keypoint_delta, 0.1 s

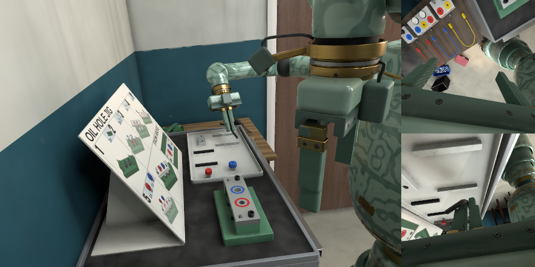R 73 367 909, 14 82 -56, 97 0 23, 5. L 138 184 286, -1 100 0, 65 0 76, 110. Base. Camera 1388, -3 39 92, 100 9 0

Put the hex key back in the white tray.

R504523539493486483483486476 L500500500 B500500500
